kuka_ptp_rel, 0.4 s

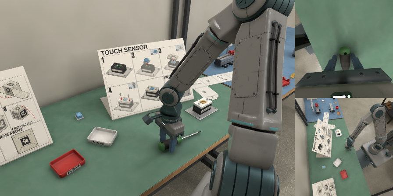R joints 70 32 43 136 -49 29 -57, 352 -188 20, 0 0 -100, 94 -35 0, 46. Torso joints 460. Base. Camera 29 373 636, 50 -67 -54, -79 -61 2

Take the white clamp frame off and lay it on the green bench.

PTP_REL {A1 1.42, A2 -1.10, A3 1.80, A4 0.09, A5 1.83, A6 0.97, A7 -1.45}
